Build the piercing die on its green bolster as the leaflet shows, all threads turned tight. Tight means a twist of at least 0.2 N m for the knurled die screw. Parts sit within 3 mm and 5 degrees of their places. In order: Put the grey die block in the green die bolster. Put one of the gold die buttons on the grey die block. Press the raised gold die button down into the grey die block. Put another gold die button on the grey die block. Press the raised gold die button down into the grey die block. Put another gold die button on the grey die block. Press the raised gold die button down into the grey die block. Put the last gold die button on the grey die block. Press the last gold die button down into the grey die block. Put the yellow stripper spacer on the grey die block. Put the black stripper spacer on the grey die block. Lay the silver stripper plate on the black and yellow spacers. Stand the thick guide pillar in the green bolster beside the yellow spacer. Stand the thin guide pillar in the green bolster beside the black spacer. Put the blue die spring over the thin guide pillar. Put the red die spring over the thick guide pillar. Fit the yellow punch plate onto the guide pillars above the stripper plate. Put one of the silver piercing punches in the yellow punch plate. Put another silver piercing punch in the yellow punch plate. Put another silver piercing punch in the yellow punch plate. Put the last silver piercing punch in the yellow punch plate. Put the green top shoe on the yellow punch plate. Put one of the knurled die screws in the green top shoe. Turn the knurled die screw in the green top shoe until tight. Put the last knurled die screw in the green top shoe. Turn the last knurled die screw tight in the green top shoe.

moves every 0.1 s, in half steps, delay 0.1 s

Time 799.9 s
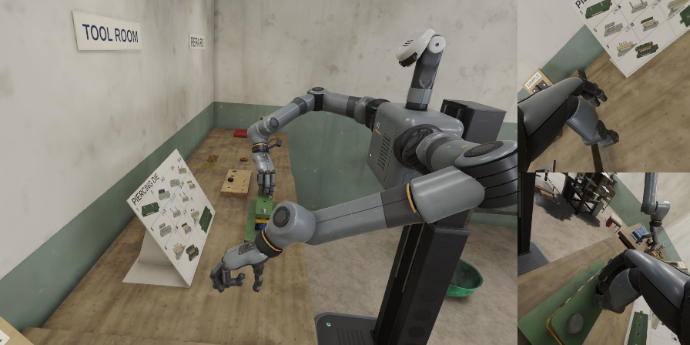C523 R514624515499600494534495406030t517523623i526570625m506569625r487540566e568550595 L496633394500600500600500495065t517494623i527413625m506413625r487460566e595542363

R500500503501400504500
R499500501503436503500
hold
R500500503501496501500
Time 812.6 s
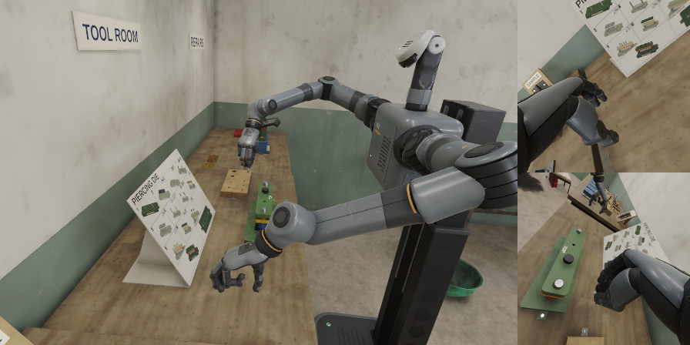C523 R498607533499600500468499405019t517527623i525562625m506563624r487542556e577539601 L496633394500600501600500495065t517494623i527413625m506413625r487460566e595542363

R542500402499464501500e466498472
R542500402499464499500e460502467
R541500403499464499500
R535510415499466501500
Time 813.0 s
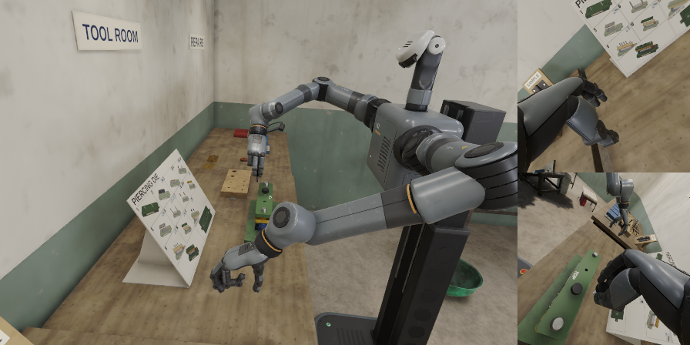C523 R506607515498600499491499400019t517527623i525562625m506563624r487542556e569539595 L496633394500600500600500495065t517494623i527413625m506413625r487460566e595542363

R529528433500468500500
R519538457499474499500
R508538480497484500500
R503528497499492501500
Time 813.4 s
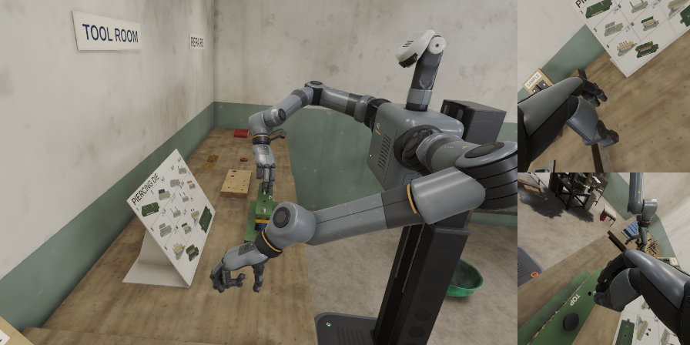C523 R513612497499600498518499402019t517527623i525562625m506563624r487542556e561544587 L496633394500600501600500495065t517494623i527413625m506413625r487460566e595542363

R501512501
R501502501500500500500
hold
hold
